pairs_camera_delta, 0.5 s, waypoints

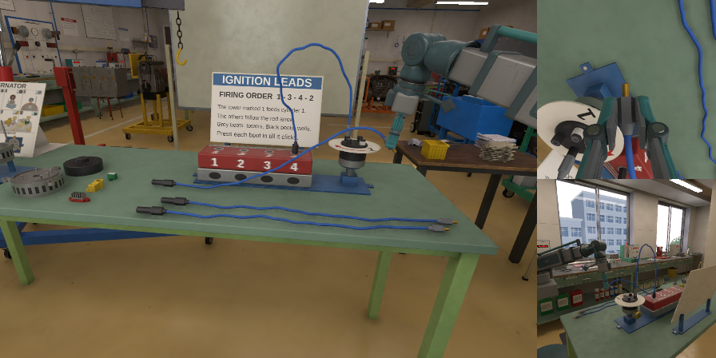R 332 -103 790, -8 83 56, -46 47 -76, 18. Base. Camera 389, 3 -92 -38

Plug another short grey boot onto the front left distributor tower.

position x=-35 y=-50 z=+39 rotation rx=+11.1 ry=+0.0 rz=+25.3 grip=-18
